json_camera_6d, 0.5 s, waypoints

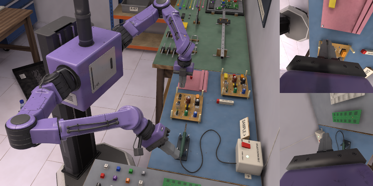R 123 210 1041, 75 62 24, -62 53 58, 0. L 216 -45 1530, 1 79 61, 97 14 -20, 5. Base. Camera 1748, -1 -80 -60
{"right": {"position": [0.123, 0.210, 1.041], "rotation": [-0.233, 0.588, -0.775, -0.619, 0.525, 0.584], "gripper": 0.000}, "left": {"position": [0.216, -0.045, 1.530], "rotation": [0.241, -0.599, 0.764, 0.970, 0.138, -0.198], "gripper": 0.005}, "base": [0.000, 0.000, 0.000]}

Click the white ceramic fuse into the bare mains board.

{"right": {"position": [0.124, 0.209, 1.041], "rotation": [-0.234, 0.588, -0.774, -0.618, 0.525, 0.585], "gripper": 0.000}, "left": {"position": [0.202, -0.005, 1.500], "rotation": [0.234, -0.587, 0.775, 0.972, 0.131, -0.194], "gripper": 0.000}, "base": [0.000, 0.000, 0.000]}
